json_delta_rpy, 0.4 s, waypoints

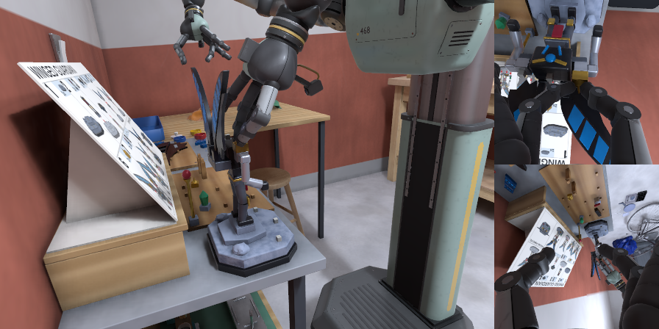R 521 -353 345, 18 56 -81, -95 33 1, 56, tips 0 -38 145, 23 101 131, 0 36 147, -23 101 131. L 566 187 227, 50 -5 -86, 6 100 -2, 4, tips 0 13 144, 23 -94 136, 0 -9 145, -23 -96 135. Base. Camera 706 629 345, -29 -89 -34, -94 34 -8

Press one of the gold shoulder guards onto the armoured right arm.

{"right": {"position": {"x": 1.5, "y": 0.7, "z": 0.2}, "thumb": {"thumb_x": 0.0, "thumb_y": -0.4, "thumb_z": 0.0}, "index": {"index_x": 0.0, "index_y": 1.8, "index_z": -1.7}, "middle": {"middle_x": 0.0, "middle_y": -0.2, "middle_z": -0.2}, "ring": {"ring_x": 0.0, "ring_y": 1.8, "ring_z": -1.7}}, "left": {"position": {"x": -0.8, "y": 1.9, "z": 6.6}, "rotation": {"roll": 0.1, "pitch": 0.7, "yaw": 0.1}, "grip": 0.00, "thumb": {"thumb_x": 0.0, "thumb_y": -8.5, "thumb_z": -2.7}, "index": {"index_x": 0.0, "index_y": -2.7, "index_z": -1.9}, "middle": {"middle_x": 0.0, "middle_y": 13.1, "middle_z": -4.7}, "ring": {"ring_x": 0.0, "ring_y": 3.0, "ring_z": 2.0}}, "base": {"forward": 0.1, "left": 0.1, "turn_left": 0.0}}
